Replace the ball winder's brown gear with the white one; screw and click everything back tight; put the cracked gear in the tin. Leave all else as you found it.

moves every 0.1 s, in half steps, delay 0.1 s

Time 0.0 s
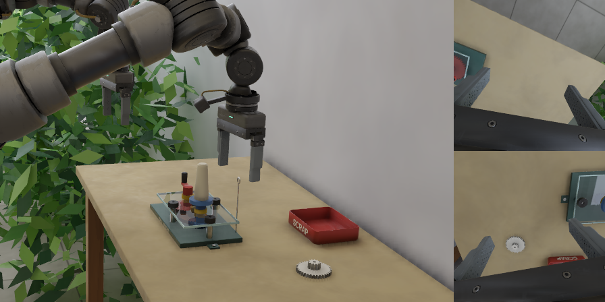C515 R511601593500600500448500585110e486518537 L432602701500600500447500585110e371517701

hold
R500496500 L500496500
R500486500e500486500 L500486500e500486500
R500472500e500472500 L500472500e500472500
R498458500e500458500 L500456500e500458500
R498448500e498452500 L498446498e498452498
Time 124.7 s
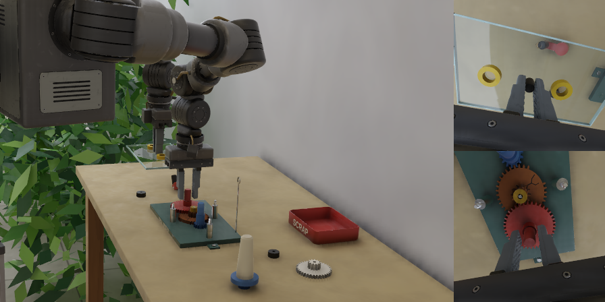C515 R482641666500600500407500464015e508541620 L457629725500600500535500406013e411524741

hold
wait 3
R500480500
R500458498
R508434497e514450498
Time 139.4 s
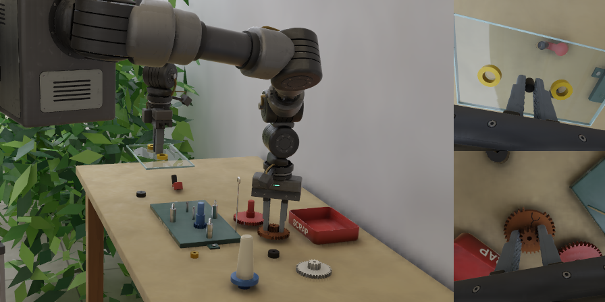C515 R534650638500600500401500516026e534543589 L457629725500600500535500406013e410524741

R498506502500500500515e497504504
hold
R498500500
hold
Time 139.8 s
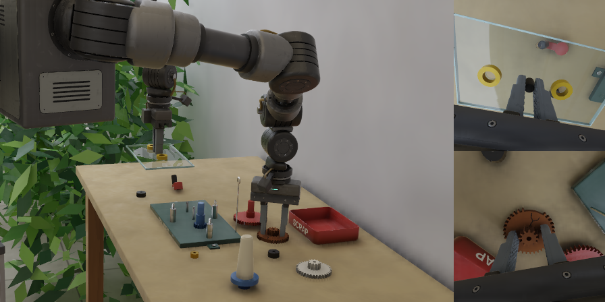C515 R534651638500600500401500516041e534544590 L457629725500600500535500406013e410524741

hold
hold
R500480498
R503462494
R512450475500496500500
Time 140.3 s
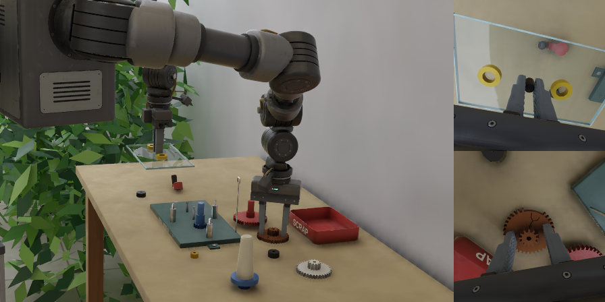C515 R534649638500600500401500516041e535541589 L457629725500600500535500406013e410524741

R521450450500490500500
R536452418500484500500
R545454393500480500500e540450399
R551458380500478500500e536450386
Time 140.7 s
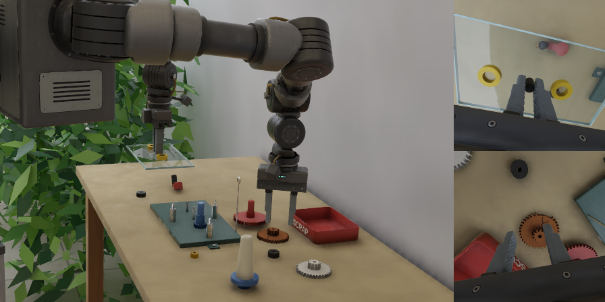C515 R538640629500600500400500510041e540535580 L457629725500600500535500406013e410524741

R551460378500476500500e530452385
R549470382500476502500
R545482393500480502500e513486393
R536504418500484500500e507512418
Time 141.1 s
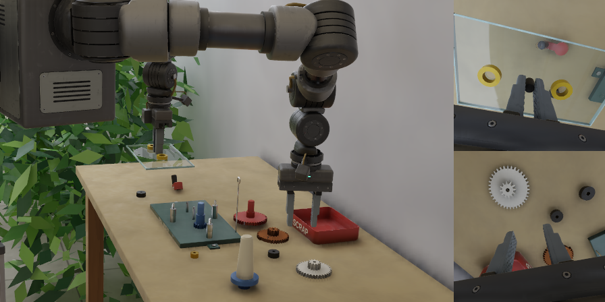C515 R549632603500600500400500492041e546525551 L457629725500600500535500406013e410524741

R522526446500490500500e503530452
R510536473e499538476
R503532492e499532494
R500520500e500522502
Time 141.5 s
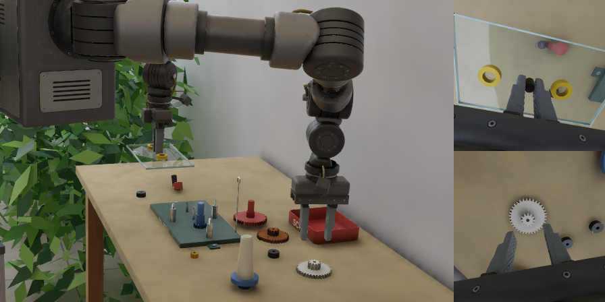C515 R553636593499600500401499486041e547530545 L457629725500600500535500406013e410524741

hold
hold
R500498500
hold
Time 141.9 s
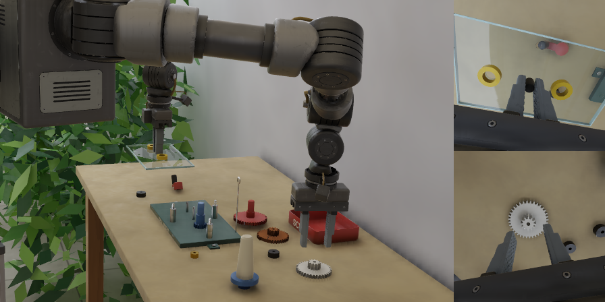C515 R553639593500600500401500486041e546532544 L457629725500600500535500406013e410524741

R500508502
R502522502498498500500
R502536502
R502548500
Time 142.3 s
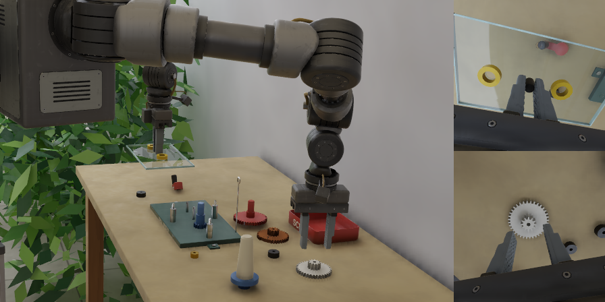C515 R553640594500600500401500486041e546534545 L457629725500600500535500406013e410524741

R502550498
R500540498
R500526500
hold
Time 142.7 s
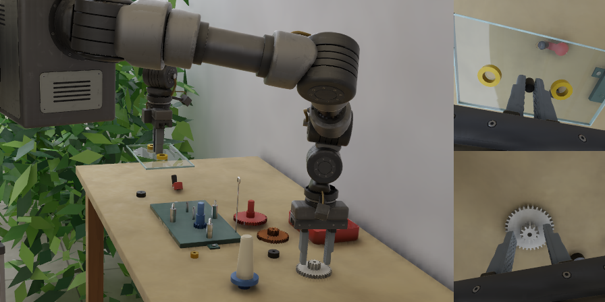C515 R554649594499600499401499485041e546540548 L457629725500600500535500406013e410524741

hold
hold
R500500498500500498460
hold
